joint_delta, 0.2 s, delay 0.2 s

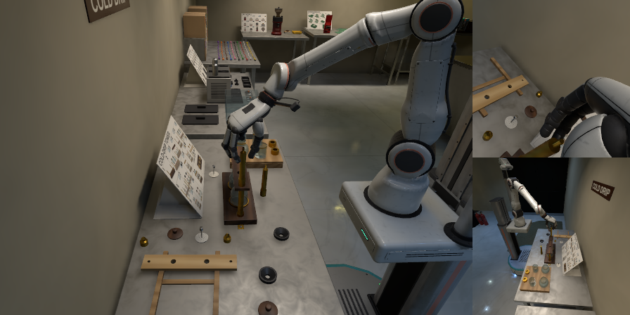R joints 34 3 123 36 45 -97, 523 -174 306, 1 -1 -100, 96 29 0, 32, tips 21 40 176, 34 93 178, 9 93 177, -14 57 94, -30 56 84. Torso joints 553. Base. Camera 618 702 840, -7 -85 -53, -100 6 3

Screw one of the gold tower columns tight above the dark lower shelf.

R523625345348803155492t500502500i500497500m500499500r499500500l500499500
